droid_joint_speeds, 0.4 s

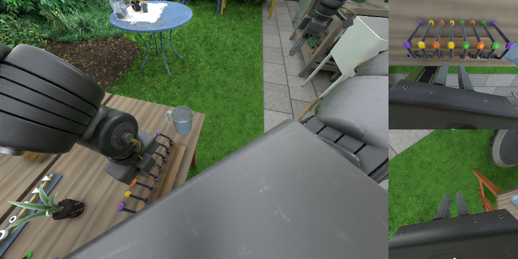R joints -15 130 -18 77 -53 49 -118, 395 -704 262, 12 7 -99, -54 84 0, 16. L joints 128 -2 -102 138 -50 15 83, 271 24 171, -3 -2 -100, 51 -86 0, 24. Torso joints 671. Base. Camera 110 -36 553, 46 -28 -84, -51 -86 0

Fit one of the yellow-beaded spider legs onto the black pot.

[0.00, 0.00, 0.00, 0.00, 0.00, 0.00, 0.00, 0.85, -0.04, -0.03, -0.03, 0.08, 0.00, -0.12, 0.50, 0.78, 0.000, 0.000, 0.000, 0.000]
